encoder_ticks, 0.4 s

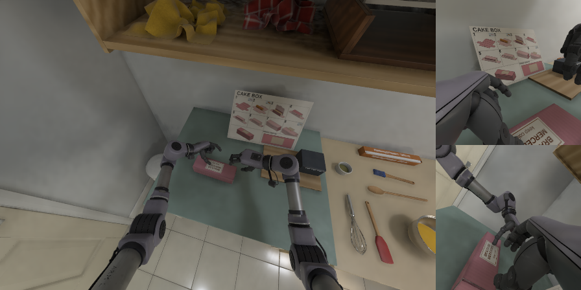R joints 17 11 85 -111 77 111, 519 -93 152, 16 41 -90, 35 83 44, 50, tips 15 14 124, 23 79 126, 5 79 125, -11 40 66, -27 38 59. L joints 33 1 50 -121 67 141, 603 19 97, -21 -58 -78, -84 52 -16, 51, tips 11 -1 124, 25 -92 125, 5 -44 74, -11 -40 66, -27 -37 60. Torso joints 567. Base. Head 0 57. Camera 230 0 786, 54 0 -84, 0 -100 0
2241,2171,3015,785,2925,3315,50,15,14,124,23,79,126,5,79,125,-11,40,66,-27,38,59,2428,2056,2614,670,2812,3654,51,11,-1,124,25,-92,125,5,-44,74,-11,-40,66,-27,-37,60,567,0,0,2048,2047,2699

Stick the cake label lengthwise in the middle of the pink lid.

2240,2171,3015,785,2924,3315,50,15,14,124,24,79,126,5,79,125,-12,41,65,-27,38,58,2421,2046,2597,670,2794,3634,52,14,-1,124,24,-92,125,5,-44,74,-11,-40,66,-27,-37,60,567,0,0,2048,2047,2700
